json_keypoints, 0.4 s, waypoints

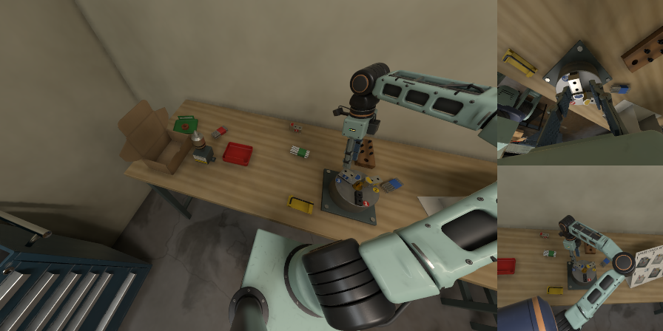R 447 -99 1010, -18 -29 -94, 89 -46 -3, 45. Base. Camera -14 156 1517, 52 17 -84, 31 -95 0
{"arm": {"points": [469.1, -64.0, 1122.6, 418.2, -83.9, 1010.9, 475.8, -113.9, 1008.9]}, "base": [0.0, 0.0, 0.000]}

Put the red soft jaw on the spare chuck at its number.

{"arm": {"points": [593.1, -14.8, 1112.3, 553.1, -0.5, 995.5, 615.2, -18.7, 990.1]}, "base": [-0.2, -0.2, 0.000]}
